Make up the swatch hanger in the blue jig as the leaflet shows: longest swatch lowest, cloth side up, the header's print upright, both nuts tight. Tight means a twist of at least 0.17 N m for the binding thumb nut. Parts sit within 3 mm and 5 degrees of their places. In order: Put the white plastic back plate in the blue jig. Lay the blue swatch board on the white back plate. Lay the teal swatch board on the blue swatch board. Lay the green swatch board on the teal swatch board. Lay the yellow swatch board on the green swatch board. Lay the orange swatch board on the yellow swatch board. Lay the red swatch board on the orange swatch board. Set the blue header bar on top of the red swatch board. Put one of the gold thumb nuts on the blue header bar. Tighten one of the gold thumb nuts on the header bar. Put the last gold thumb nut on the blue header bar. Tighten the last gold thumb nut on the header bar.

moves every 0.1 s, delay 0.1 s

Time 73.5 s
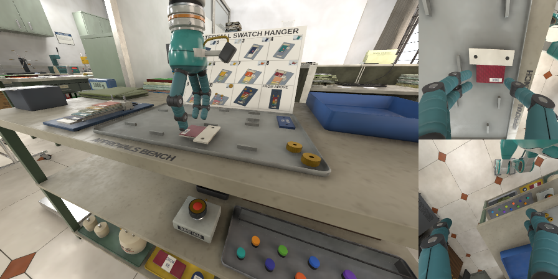C527 R577467222500600500425500566126t500425646i512574647m488574647e619436165 L491522320500600500465500406056t500537646i512464647m488464647e419445333

L501507499
L500505499
L500503500
hold
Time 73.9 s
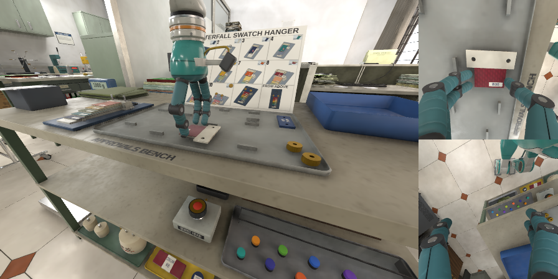C527 R577467222500600500425500566126t500425646i512574647m488574647e619436165 L491525320500600500465500406056t500537646i512464647m488464647e420445334

hold
Li500504500m500504500
Li500505500m500505500
Li500505500m500505500
Li500505500m500505500
Li500505500m500505500
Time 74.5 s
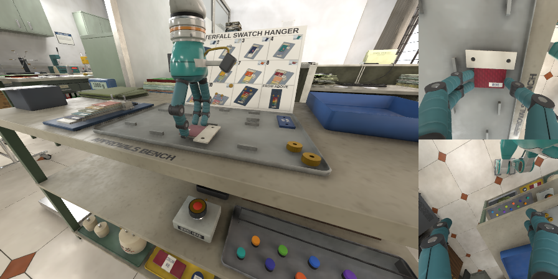C527 R577467222500600500425500566126t500425646i512574647m488574647e619436165 L491525320500600500465500406053t500537646i512467647m488467647e421446334

Li500505500m500505500
Lt500499500i500501500m500501500
Lt500493499i500503499m500503499
Li500503499m500503499
